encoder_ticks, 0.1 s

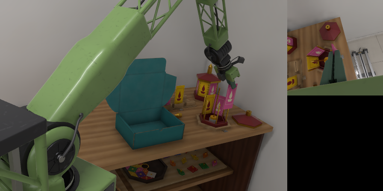R joints 9 47 96 100 -15 -81, 1023 -221 230, 50 -33 -80, -54 -84 1, 2. Torso joints 767. Base. Camera -297 -432 681, 82 43 -39, 50 -86 9
2156,2585,3135,3186,1882,1122,2,767,0,0,2048

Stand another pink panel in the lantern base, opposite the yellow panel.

2153,2621,3135,3044,1887,1272,0,767,0,0,2048
